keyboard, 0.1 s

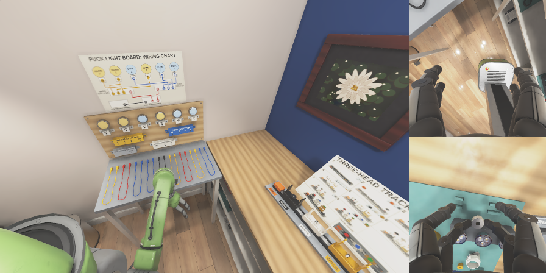R 604 696 -174, 0 100 0, -49 0 87, 73, tips 18 -48 147, 18 41 148, -18 18 148, -18 -19 148. L -161 713 317, 0 100 0, 98 0 -22, 126, tips 18 74 147, 18 -74 147, -18 -74 147, -18 74 147. Base. Camera 791, 0 62 79, 100 0 0

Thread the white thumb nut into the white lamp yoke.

R> a1 r5 w9 q2
